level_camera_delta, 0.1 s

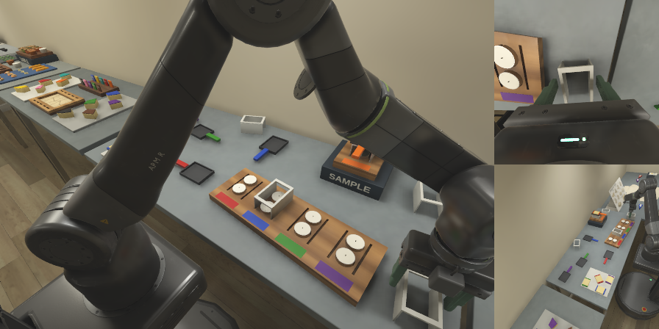R 288 467 201, 0 100 0, 86 0 -51, 75. Base. Camera 512, -3 62 78, 100 5 0

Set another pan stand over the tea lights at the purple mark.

R500501500500500500478 B500500500
